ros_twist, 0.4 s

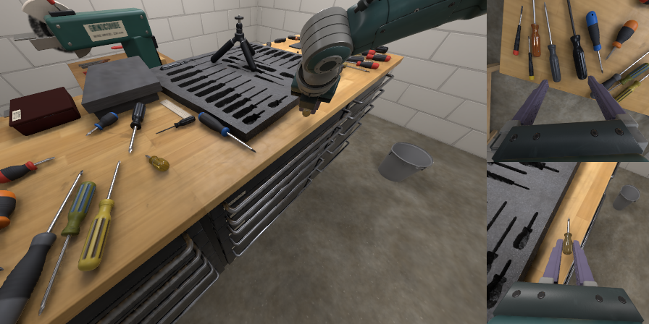R 331 -450 47, 23 -60 -77, -93 -36 0, 20. L 387 298 123, 8 -3 -100, 42 -91 6, 80. Camera 157 -53 283, 48 -44 -76, -68 -74 0

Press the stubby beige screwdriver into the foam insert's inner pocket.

right_twist: {linear: {x: 0.161, y: 0.050, z: 0.037}, angular: {x: -0.01, y: -0.01, z: -0.51}}
right_gripper: {position: 0.014}
left_twist: {linear: {x: 0.000, y: 0.000, z: 0.000}, angular: {x: 0.00, y: 0.00, z: 0.00}}
left_gripper: {position: 0.080}
